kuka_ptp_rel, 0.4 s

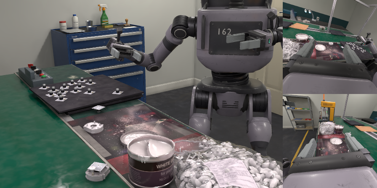R joints -33 32 67 117 -55 73 -71, 303 -451 1005, 81 58 -8, 58 -78 24, 94. L joints 31 16 -26 137 -130 62 8, 388 0 1088, 47 -88 -7, -88 -47 8, 94. Torso joints 320. Camera 1697 -38 1311, -92 -24 -32, -24 97 -3

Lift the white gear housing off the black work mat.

R: PTP_REL {A1 -3.09, A2 2.96, A3 -3.21, A4 3.33, A5 -10.06, A6 -11.22, A7 12.11}
